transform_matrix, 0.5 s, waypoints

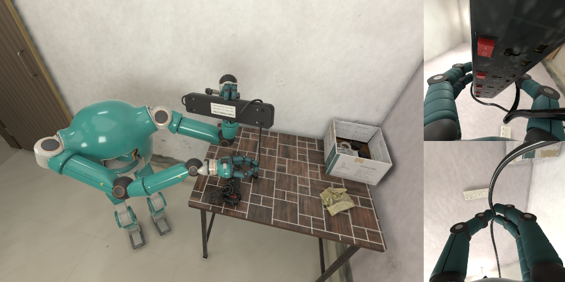R 558 431 287, 51 86 1, -86 51 4, 0, tips 0 -9 146, 12 7 147, -12 7 148. L 482 344 545, 82 -55 16, 9 -16 -98, 63, tips 0 39 145, 12 -39 146, -12 -43 146. Camera 977 -9 972, -63 37 -68, 51 86 0
right matrix: -0.031 -0.859 0.511 0.558 0.035 0.510 0.859 0.431 -0.999 0.045 0.014 0.287; gripper: 0.000; thumb: 0.000 -0.009 0.146; index: 0.012 0.007 0.147; middle: -0.012 0.007 0.148
left matrix: -0.569 0.086 0.818 0.482 -0.818 -0.163 -0.552 0.344 0.086 -0.983 0.163 0.545; gripper: 0.063; thumb: 0.000 0.039 0.145; index: 0.012 -0.039 0.146; middle: -0.012 -0.043 0.146

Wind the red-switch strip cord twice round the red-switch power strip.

right matrix: -0.054 -0.843 0.535 0.560 -0.026 0.537 0.843 0.431 -0.998 0.032 -0.051 0.283; thumb: 0.000 0.021 0.127; index: 0.012 -0.017 0.134; middle: -0.012 -0.019 0.134
left matrix: -0.505 -0.023 0.863 0.470 -0.858 0.123 -0.499 0.363 -0.094 -0.992 -0.082 0.534; gripper: 0.049; thumb: 0.000 0.008 0.137; index: 0.012 -0.016 0.141; middle: -0.012 -0.016 0.142
